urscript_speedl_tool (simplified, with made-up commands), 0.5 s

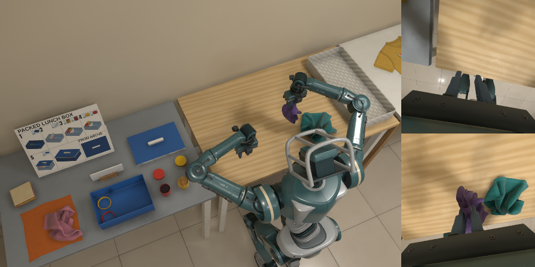R 468 1591 1166, 0 100 0, 92 0 38, 12. L 200 1617 885, 0 100 0, 92 0 38, 32. Base. Camera 2601, -1 85 53, 100 1 0

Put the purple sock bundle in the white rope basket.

right: speedl(in_tool([0.000, 0.000, 0.000, 0.00, 0.00, 0.00]), a=5)
right: rq_move(241)
left: speedl(in_tool([0.000, 0.000, 0.000, 0.00, 0.00, 0.00]), a=5)
left: rq_move(182)
set_base([0.003, -0.148, 0.000])
